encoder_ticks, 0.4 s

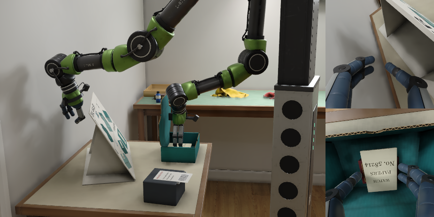R joints -34 -4 80 -36 -90 -66, 372 -100 50, -1 1 -100, -26 97 2, 74, tips 0 -46 145, 12 46 147, -12 45 147. L joints 7 36 48 14 -102 -27, 691 206 208, 39 -45 -81, -87 11 -48, 22, tips 0 20 146, 12 -19 146, -12 -19 146. Torso joints 833. Base. Camera -281 1402 583, 43 -88 -23, -90 -43 -2
1659,1998,2955,1633,1021,1295,74,0,-46,145,12,46,147,-12,45,147,2133,2460,2596,2207,889,1741,22,0,20,146,12,-19,146,-12,-19,146,833,0,0,2048

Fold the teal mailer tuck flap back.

1657,1998,2956,1633,1019,1295,76,0,-47,145,12,46,146,-12,46,147,2133,2460,2596,2207,889,1741,22,0,20,146,12,-19,147,-12,-20,147,833,0,0,2048
